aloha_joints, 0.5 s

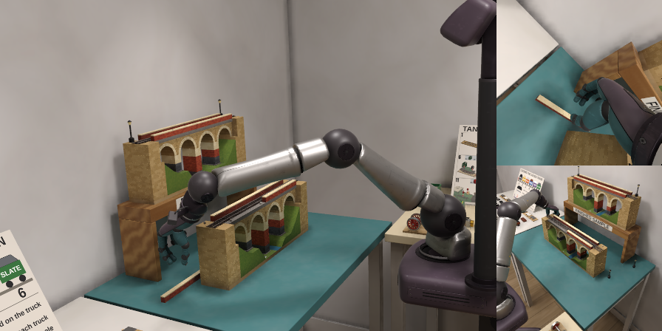R joints -38 53 2 46 -34 60 51, 663 374 88, -1 -13 -99, 100 -4 -1, 25, tips 14 27 125, 23 67 126, 6 67 126, -10 40 66, -21 39 60. Torso joints 530. Camera -161 1477 643, 46 -86 -23, -88 -46 -6
[-0.661, 0.927, 0.027, 0.809, -0.602, 1.042, 0.883, 0.26, 0.014, 0.027, 0.125, 0.023, 0.067, 0.126, 0.006, 0.067, 0.126, -0.010, 0.040, 0.066, -0.021, 0.039, 0.060, 0.530]

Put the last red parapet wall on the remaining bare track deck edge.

[-0.678, 0.978, -0.005, 0.866, -0.624, 0.951, 0.952, 0.26, 0.015, 0.027, 0.125, 0.023, 0.067, 0.126, 0.006, 0.066, 0.126, -0.010, 0.040, 0.066, -0.021, 0.039, 0.060, 0.530]
